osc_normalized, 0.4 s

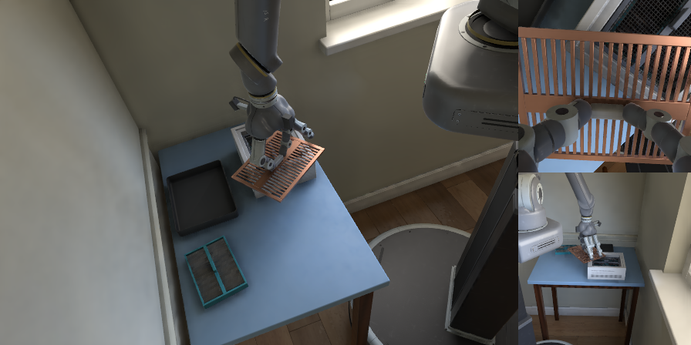R 473 103 149, 0 0 -100, -25 -97 0, 29, tips 0 -25 175, 30 108 170, 0 28 177, -30 108 170. Base. Camera 151 670 806, 38 -57 -73, -90 -39 -17

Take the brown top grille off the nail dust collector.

[-0.188, 0.285, -0.001, 0.000, -0.003, -0.648, 0.81, 0.000, 0.000, 0.000, 0.000, 0.000, 0.000, 0.000, 0.000, 0.000, 0.000, 0.000, 0.000, 0.000, 0.000, 0.000]
